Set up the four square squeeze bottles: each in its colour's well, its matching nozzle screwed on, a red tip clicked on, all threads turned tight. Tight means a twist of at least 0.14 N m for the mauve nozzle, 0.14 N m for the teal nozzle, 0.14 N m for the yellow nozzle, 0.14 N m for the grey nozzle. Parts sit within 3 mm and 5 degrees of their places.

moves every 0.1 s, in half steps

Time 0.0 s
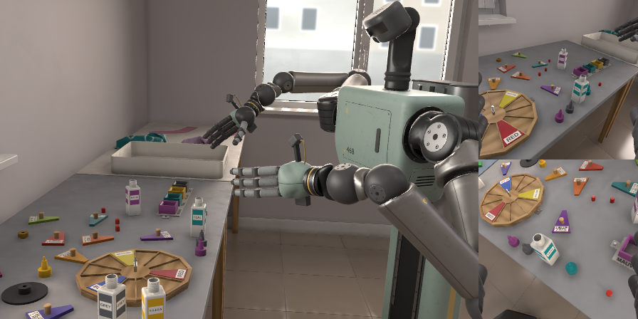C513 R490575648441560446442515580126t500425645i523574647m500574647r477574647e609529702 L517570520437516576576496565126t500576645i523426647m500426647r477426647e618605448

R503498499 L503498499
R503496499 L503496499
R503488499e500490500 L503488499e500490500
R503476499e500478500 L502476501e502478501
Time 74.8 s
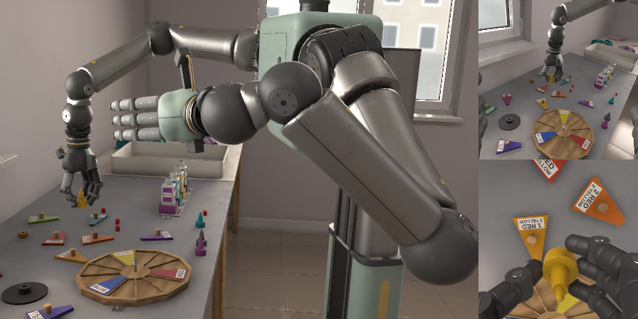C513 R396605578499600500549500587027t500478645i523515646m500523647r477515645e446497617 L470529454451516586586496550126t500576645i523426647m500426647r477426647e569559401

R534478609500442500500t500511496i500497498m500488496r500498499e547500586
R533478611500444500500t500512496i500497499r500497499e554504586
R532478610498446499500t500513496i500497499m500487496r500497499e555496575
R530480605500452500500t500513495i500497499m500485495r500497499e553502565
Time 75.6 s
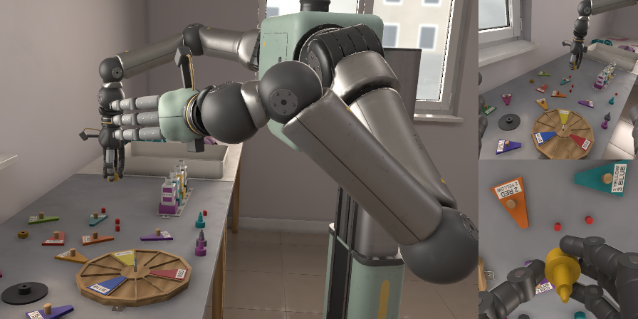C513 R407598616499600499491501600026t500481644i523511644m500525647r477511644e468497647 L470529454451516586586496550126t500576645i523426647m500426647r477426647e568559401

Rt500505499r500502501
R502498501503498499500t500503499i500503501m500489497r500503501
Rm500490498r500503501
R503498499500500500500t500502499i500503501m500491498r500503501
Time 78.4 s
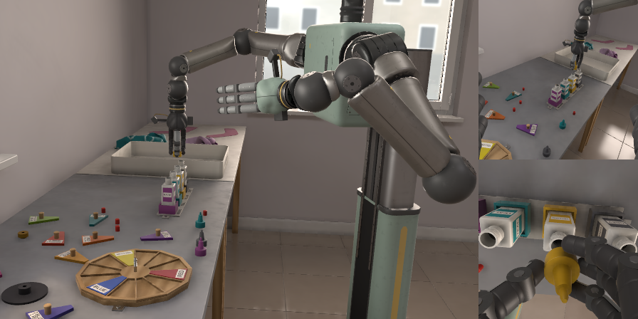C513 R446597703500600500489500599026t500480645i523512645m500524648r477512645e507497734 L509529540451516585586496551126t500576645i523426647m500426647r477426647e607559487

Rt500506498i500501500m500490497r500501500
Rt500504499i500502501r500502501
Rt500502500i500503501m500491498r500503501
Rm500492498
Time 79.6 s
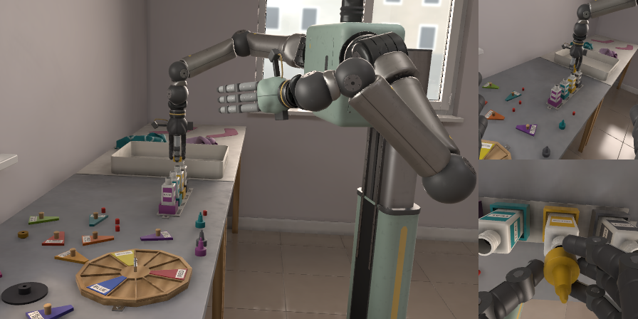C513 R446602702500600500490499600026t500480645i523513645m500524647r477513645e506498733 L509529541451516585586496550126t500576645i523426647m500426647r477426647e607559488

R502514501t500511497i500498500m500488497r500498500
R502506501t500508498m500488497
Rt500506498i500502501m500488497r500501500
Rt500504499i500502501m500489498r500502501
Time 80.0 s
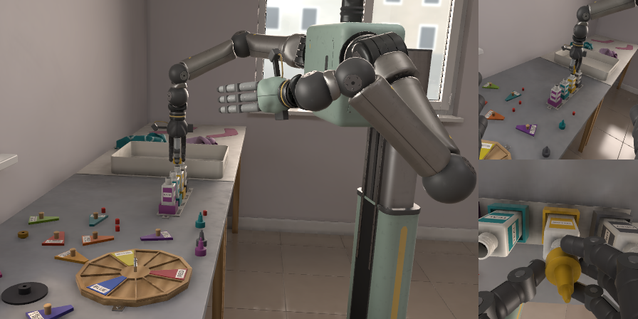C513 R446604703499600500490500600026t500481645i523512645m500525648r477512645e505499733 L509529541451516585586496550126t500576645i523426647m500426647r477426647e607559488

Rt500502500i500503501m500490498r500503501
Rt500501500i500503501m500491498r500503501
Rt500501500i500503501m500492498r500503501
R502504501m500493498
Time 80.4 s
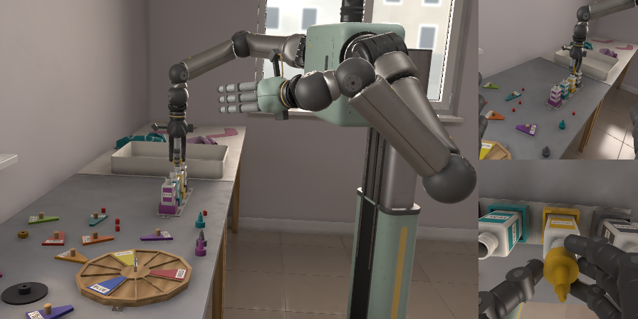C513 R446604702499600500490500600027t500479646i523514646m500524648r477514646e505499733 L509529541451516585586496550126t500576645i523426647m500426647r477426647e607559488

R503508499t500502499i500502500r500502500
R503514499
R503516499t500502499m500494499r500501500
R502514501t500503499m500493498
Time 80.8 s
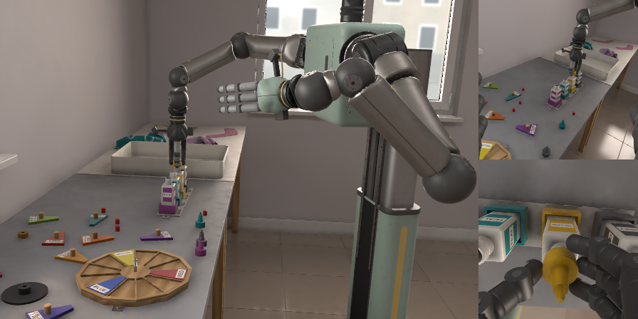C513 R446608702499600500490500600028t500478646i523516646m500523648r477516646e505500732 L509529541451516585586496550126t500576645i523426647m500426647r477426647e607559488

R502508501t500506498i500499500m500491498r500498500
R503504499t500510497i500497499m500490497r500497499
Rt500511496i500496499m500490497r500496499
Rt500510497
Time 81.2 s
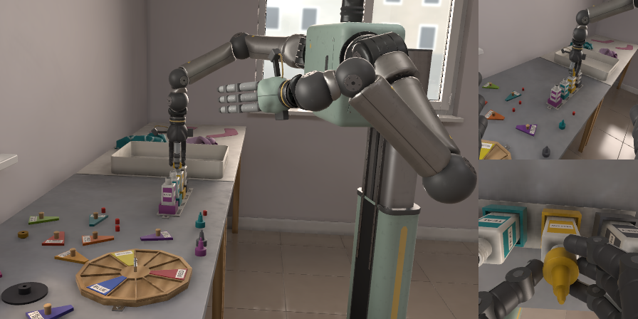C513 R446608702499600500490499600026t500479645i523514645m500523647r477514646e504501732 L509529541451516585586496550126t500576645i523426647m500426647r477426647e607559488

Rt500508498i500499500m500491498r500499500
Rt500506498
R502500501502516501500t500505498i500501500m500491498r500501500
R502500501500540500500t500504499i500502500m500492498r500502500
R502500501500568500500t500503499
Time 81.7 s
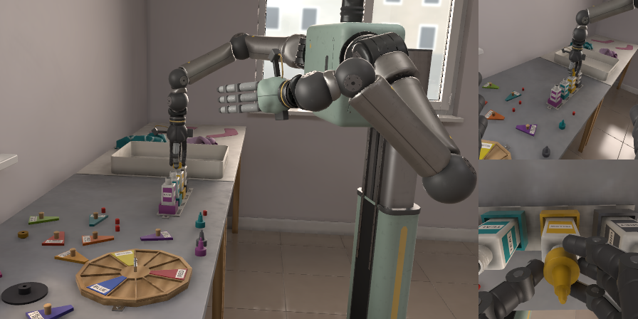C513 R446608702499600501499499600027t500480645i523513645m500524647r477513645e504501732 L509529540451516585586496550126t500576645i523426647m500426647r477426647e607559488

R502500501500592500500t500504499m500490498
R502500501499606502500t500507498i500499500m500489497r500499500e502506501
R501500503499610502500t500510497i500497500m500488497r500497500 Le498500499
R499500502500610500500t500511496i500497499m500487496r500497499
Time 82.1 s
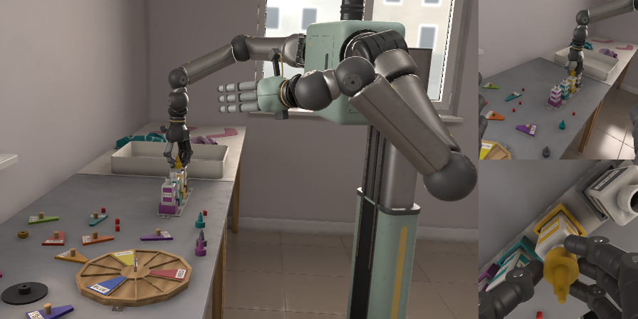C513 R446609703499600501572500569027t500479645i523514645m500524647r477514645e505503733 L509529541451516585586496551126t500576645i523426647m500426647r477426647e608559488

R501500503500608500500t500509497m500489497e497508501
R501500503500610500500t500507498i500501500m500490498r500501500
R502500501499610502500t500505499m500491498
R504500502499608502500
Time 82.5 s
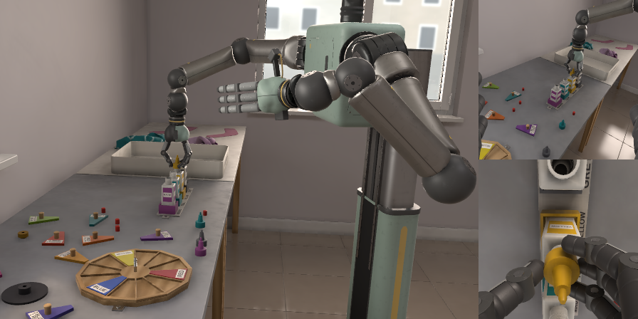C513 R445609703499600501600501494027t500480645i523513645m500524647r477513645e506506733 L509529540451516585586496550126t500576645i523426647m500426647r477426647e607559488

R504500502500608500500
R502500501500610500500i500501501r500501501
R502500501500610500500t500505499e498508499
R504500502499610502500t500504499i500501501m500492498r500501501
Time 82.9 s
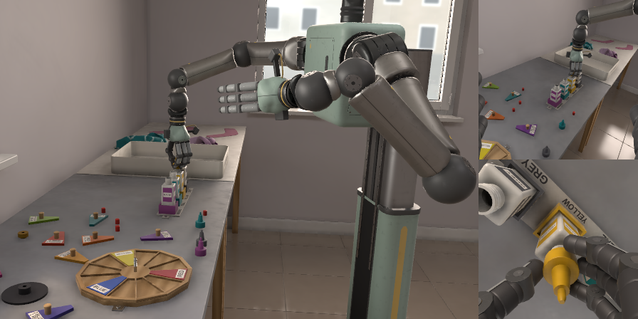C513 R446609704499600501562501422027t500479645i523514646m500524647r477514646e507508734 L509529541451516585586496550126t500576645i523426647m500426647r477426647e607560488

R504500500499608502500t500503499i500501500r500501500
R504500500500610500500i500502500m500493498r500502500
R503500499500610500500t500502499m500494499e499502497
R503500499500608500500t500503499m500493499
